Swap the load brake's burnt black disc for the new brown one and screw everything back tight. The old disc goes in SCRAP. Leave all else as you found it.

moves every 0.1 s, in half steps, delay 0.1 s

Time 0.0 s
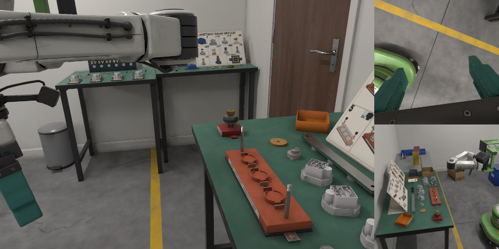C521 R436564336519598498560487421094e491511387

hold
R500494500
R500482500e500482500
R500466500e500466500
R500452500e500454500
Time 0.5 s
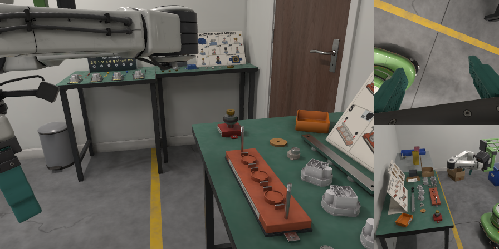C521 R436559336519598498560487421094e491507387

R500446500e500448500
R500442500e500446500
R498448499e501448498
R500452500e500452500
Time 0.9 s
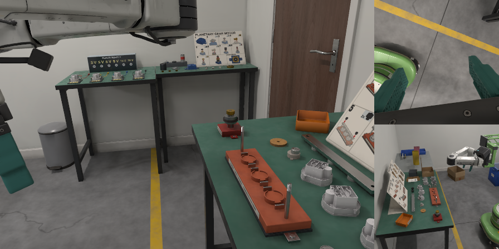C521 R436549336518598498560487421094e491496387

R500458500e500456500
R500468500e500466500
Re500480500
hold
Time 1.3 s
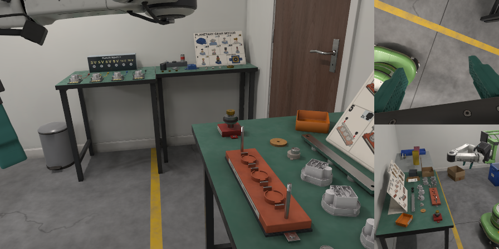C521 R436542336519598498560487421094e491489387

hold
R500496500
hold
hold
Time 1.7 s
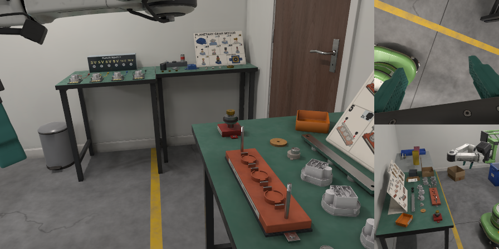C521 R436542336519598498560487421094e491488387

B501500500
B504500500
B509500500
B514501500
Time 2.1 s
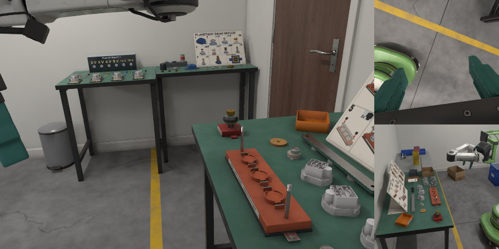C521 R439542336519598498560487421094e493488388

B519501500
B523501500
B527501500
B531501500
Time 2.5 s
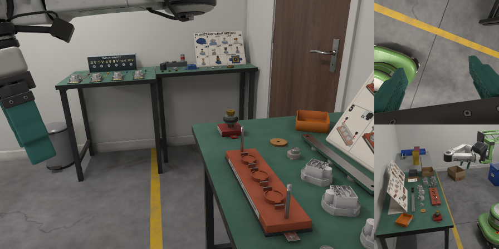C521 R448542338519598498560487421094e503488389

B534501500
B536501500
B538502500
B539502500
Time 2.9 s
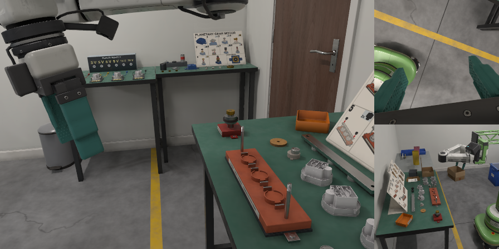C521 R466542340519598498560487421094e518488391

B540501500
B540501500
B539502500
B537502500
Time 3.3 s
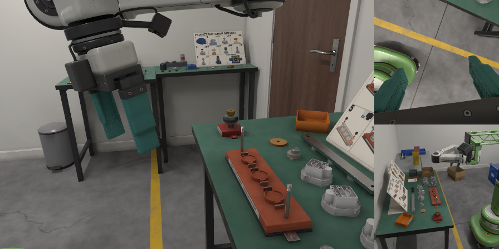C521 R481542342518598498560487421094e535488393

B535501499
B532501499
B529501500
B525501500
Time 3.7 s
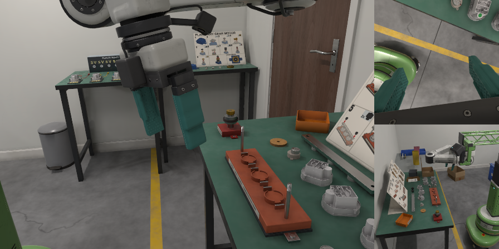C521 R496542344518598498560487421094e550488395

B520501500
B516500500
B511500500
B506500500
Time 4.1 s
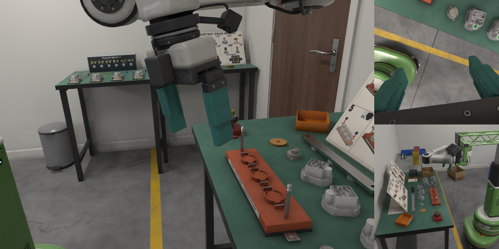C521 R502542344518598498560487421094e557488396

hold
hold
hold
R513502506e501480521
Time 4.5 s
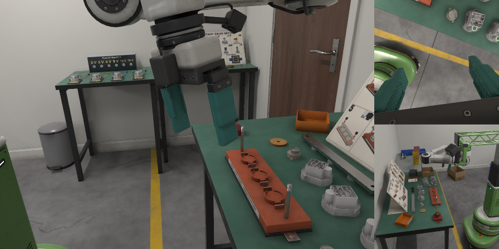C521 R503542344518598498560487421094e557488396

R529504514500498500500e501464548
R553508527500494500500e504480584
R570512538500494500500e500500612
R588516549498494499500e490510636
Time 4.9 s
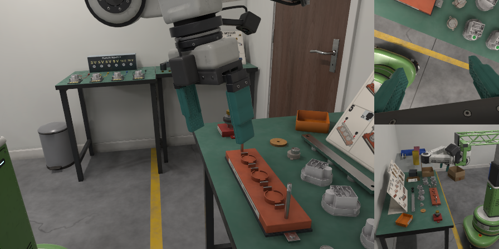C521 R513544350518598499562487423094e557485412

R596516557498492499500
R596516568501492498500
R592518573501492498500
R584516581501492496500
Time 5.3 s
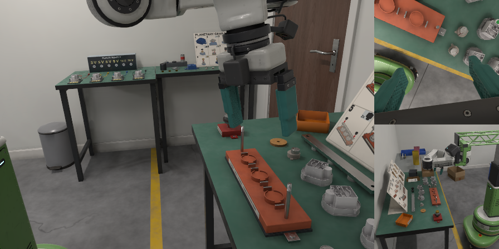C521 R532548363519598499566486426094e550488441

R577516590501492496500e439500618
R569514596502494494500
R562514600502494494500e425520608
R554514604504494495500e416562601
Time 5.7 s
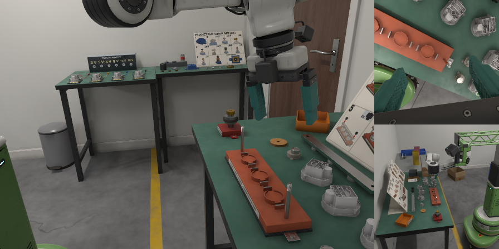C521 R548551386522597501570485430094e535490465

R547516608504492495500e408582587
R538516612505492495500e403558581
R528514616505494495500e400526570
R520514617507494496500e397520567
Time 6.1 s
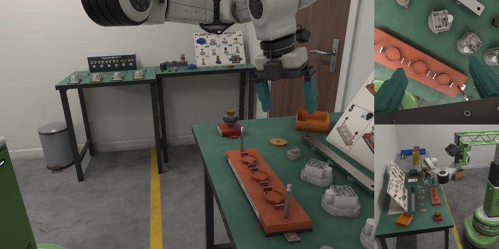C521 R555554407525597505572485432094e515502483

R513514618507494496500
R505512618507494496500
R496512619509494496500e393504543
R486512620509494498500e392508533
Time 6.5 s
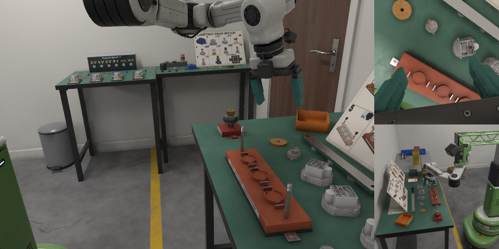C521 R556557432527596511575487435094e492504493

R480514617509494498500
R470514616511496499500e391508518
R461512614510496501500e391506512
R453512610510494501500
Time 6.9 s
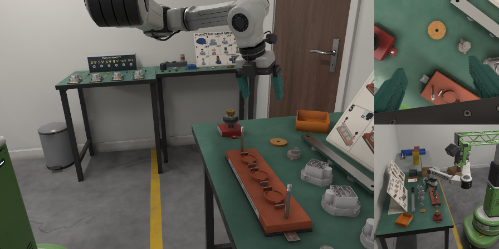C521 R548561460527594519577491437094e469505497

R448512608510494501500
R442512604510494501500
R441512602510496503500
R444510592510496503500
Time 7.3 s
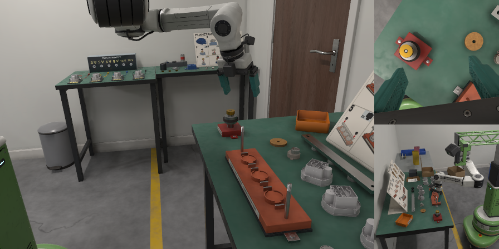C521 R536563481525593527579497439094e447503496

R449510579510496503500
R462506556
R475504537504498501500
R487502517
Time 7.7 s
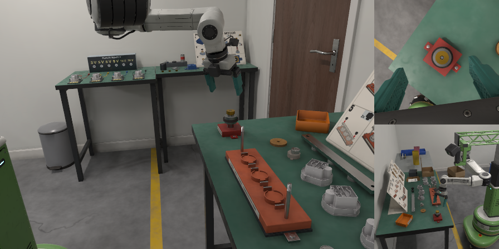C521 R529565492523592531580500441094e435501493

R496500505
hold
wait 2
R504506499498508506460
R507514498492518512460
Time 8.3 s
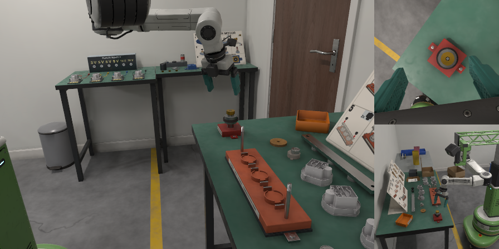C521 R528565492523592531580500440094e436501493

R513524497485530523460
R517532498482538528500
R519538497478546529460
R518538497476546529500
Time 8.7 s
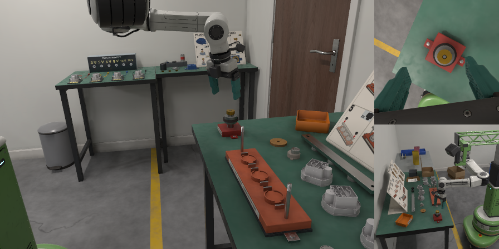C521 R532572492510599514560505420070e445500496

R514544495480538521500
R512550495484530514500
R505546497490516508500
R502534501497506503500
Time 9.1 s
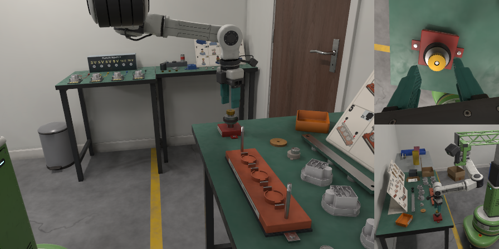C521 R534581491500600500541500409048e454505496

R500526500
R500520500500500500460
R500512500500500500460
R500504500500500500461
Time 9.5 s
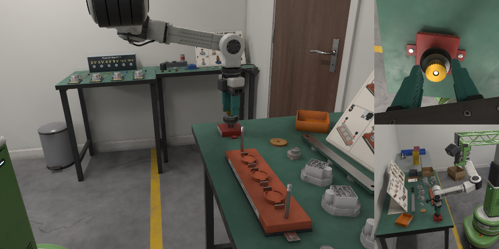C521 R534586491499600500540500408035e454508496

hold
hold
hold
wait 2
R500498500501452498500
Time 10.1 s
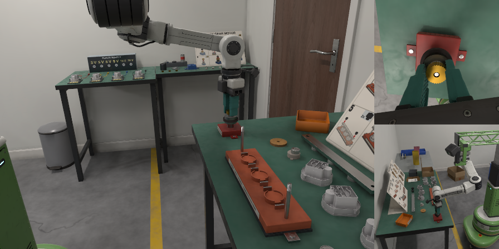C521 R534586492499600500543500410029e455508496

R500498500501406498500e495512496
R500498500500386500500
R500498500500386500500
R500498500500384500500e493524494
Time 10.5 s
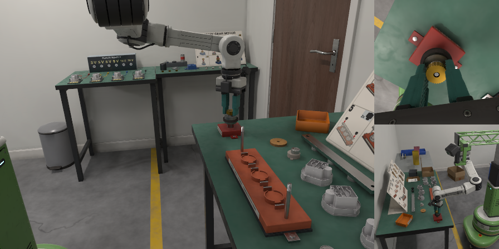C521 R534586491500600500595500469029e453511495

R498500499500384500500
R498500501500384500500e495520495
R498500501500384500500
R498500501500384500500
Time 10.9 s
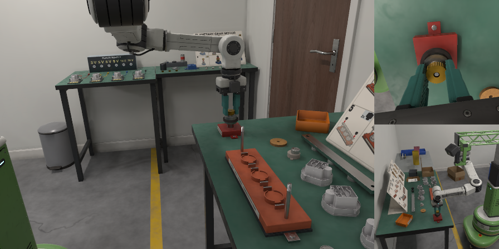C521 R534586491500600500591500541029e452516494

R498500501500384500500
R498500499500384500500e496526491
R496500499500386500500
R496500499500386500500
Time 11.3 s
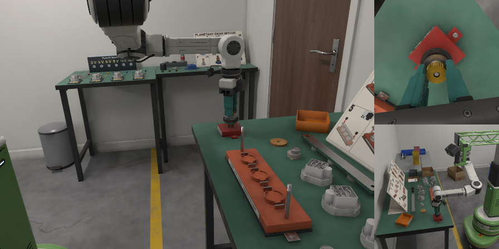C521 R534586491500600500521500598029e452522492

R496500499499384502500
R496500499499384502500e499530487
R496500499499384502500
R496500499499384502500
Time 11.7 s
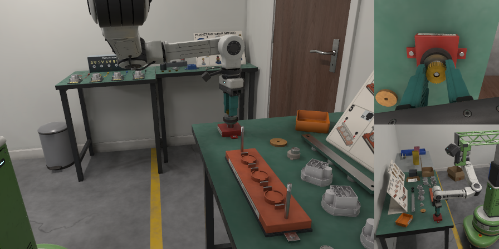C521 R534586492500600500450500586029e451529489

R496500499499384502500e501536482
R496500499499384502500
R497500497500386500500
R497500497500386500500e506538479
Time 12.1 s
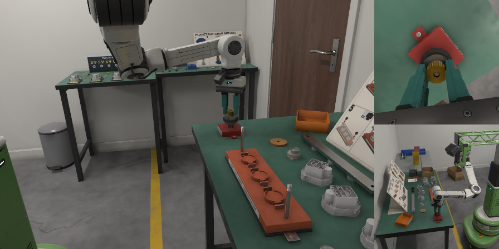C521 R534586492500600501402500521029e452538484

R497500497498384499500
R499500498498384499500
R499500498498386499500e508534477
R499500498500388500500e503514490
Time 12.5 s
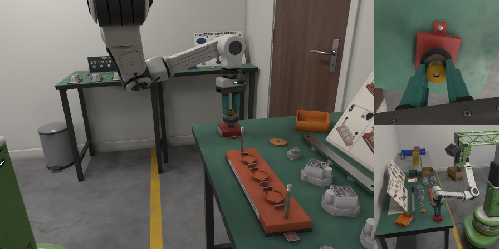C521 R534586492500600500426500433029e454545480

R499500498500394500500
R499500498500430500500e505516489
R499500498500470500500
hold
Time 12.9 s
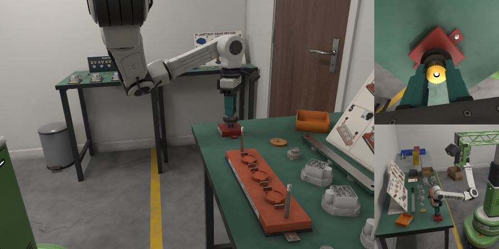C521 R534586492500600500460500408029e455548478

hold
R499500498500502500511
hold
hold
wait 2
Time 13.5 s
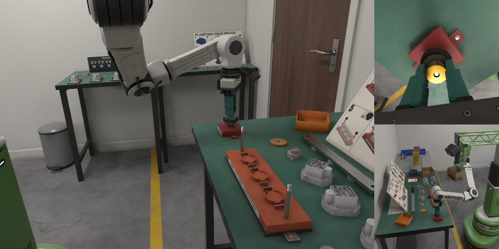C521 R534586491500600500460500408033e455548478

hold
R500500500500506500500
R502498501500544500500e487450534
R500498500500586500500e481418553
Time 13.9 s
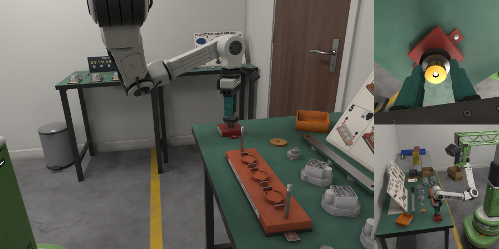C521 R534585491500600501441500419040e454544480

R498498501500610500500
R500500500498616499500e493452527
R500500500498616499500
R500498500500614500500e499458520
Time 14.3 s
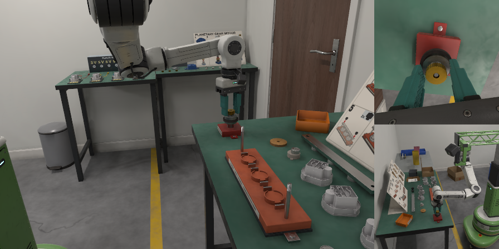C521 R534586491500600500402500478040e452532487

R501500498500614500500
R500498500500616500500
R500498500500616500500e500464515
R500498500500616500500
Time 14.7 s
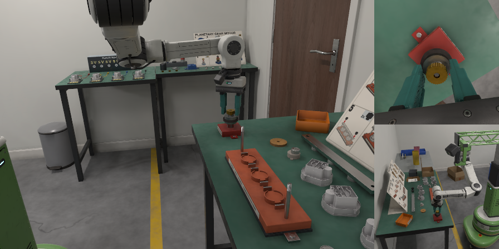C521 R534585491500600500425500566040e452525491

R500500500500614500500e502480509
R500500500500614500500
R498500499500616500500
R499498502500616500500
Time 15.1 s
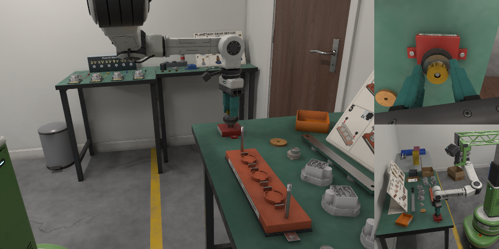C521 R534586491500600500489500599040e452520493

R500500500500614500500e506468510
R500500500500614500500
R498498499500616500500
R500498500500616500500
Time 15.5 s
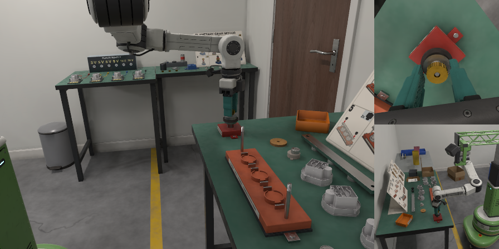C521 R534586491500600500566500575040e453514494

R500500500500616500500e504472507
R500500500500616500500
R500498500500614500500
R500498500500614500500
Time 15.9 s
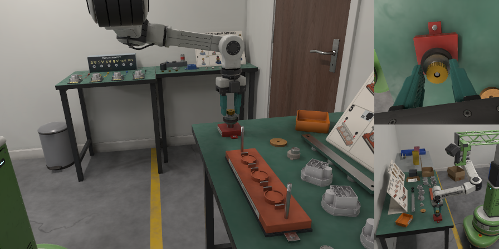C521 R534586491500600500600500491040e454509496

R500500500500616500500e505476505
R500500500500616500500
R500498500498616499500e507478504
R500500500498610499500e509472505
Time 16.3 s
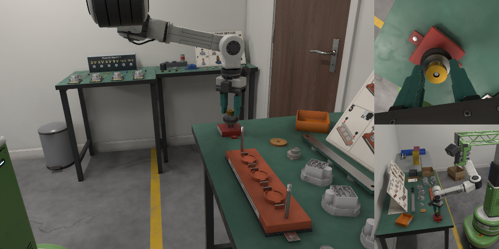C521 R534586491500600500568500426040e455505497

R500500500500572500500
R500500500500530500500
hold
R500498500500500500460
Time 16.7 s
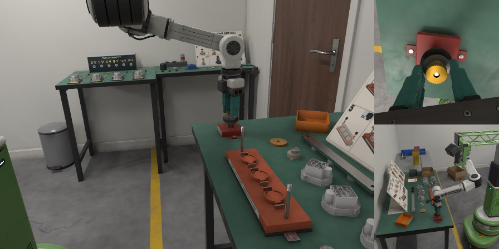C521 R534586492500600500540500408040e456502497

hold
hold
hold
hold
hold
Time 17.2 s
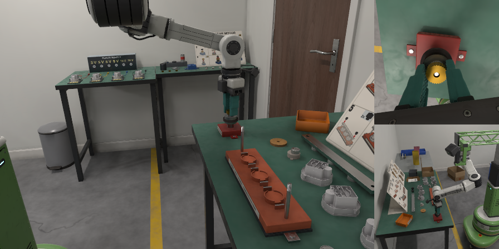C521 R534586492500600500540500408030e456502497

R498500499500494500500
R498500499500458500500
R498500499500414500500
R498500499500390500500e494510498
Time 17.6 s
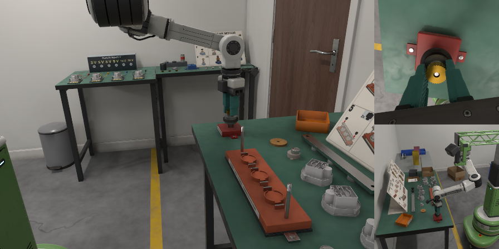C521 R534586492500600500558500418029e455504497

R498500499500384500500
R498500499500384500500
R498500499500384500500
R498500499500384500500e497514497
